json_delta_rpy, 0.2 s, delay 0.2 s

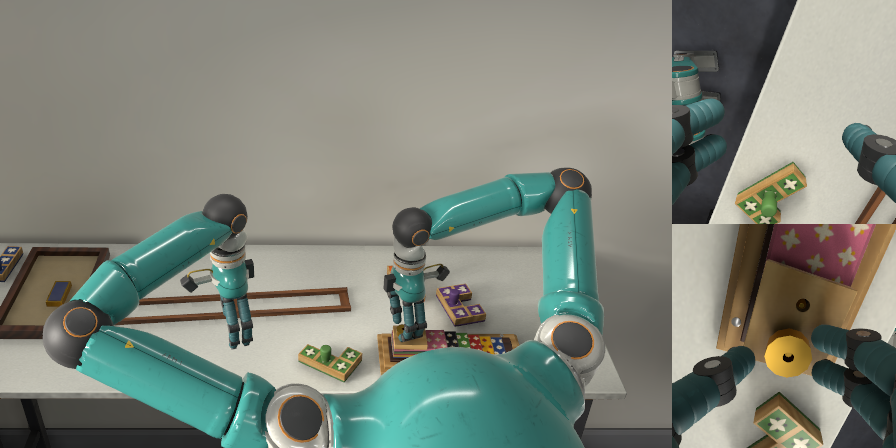R 390 -86 79, 0 0 -100, -100 -1 0, 33, tips 0 -26 145, 12 24 146, -12 24 146. L 416 243 156, 0 0 -100, 100 1 0, 69, tips 0 43 145, 12 -42 147, -12 -42 146. Base. Camera -578 433 1063, 77 -30 -57, -35 -94 2

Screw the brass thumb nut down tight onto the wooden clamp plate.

{"right": {"position": {"x": 0.0, "y": -0.1, "z": 0.5}, "rotation": {"roll": 0.2, "pitch": 0.0, "yaw": 24.0}}, "left": {"grip": 0.55}}
